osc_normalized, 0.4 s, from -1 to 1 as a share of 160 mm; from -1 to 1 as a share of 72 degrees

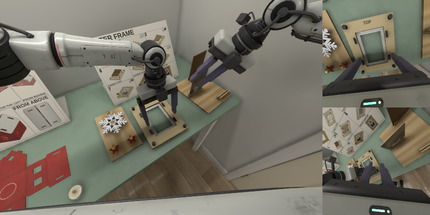R 498 -165 983, 22 44 -87, -21 -85 -48, 30. L 434 -23 856, -11 -8 -99, 41 -91 3, 116. Base. Head -4 52. Camera 145 -5 1284, 62 -4 -79, -7 -100 0

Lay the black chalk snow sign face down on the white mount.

[0.227, 0.030, 0.020, -0.286, -0.078, -0.310, 0.53, -0.317, -0.295, 0.196, -0.143, -0.172, -0.299, -0.83, 0.000, 0.000, 0.000, 0.000, 0.000]
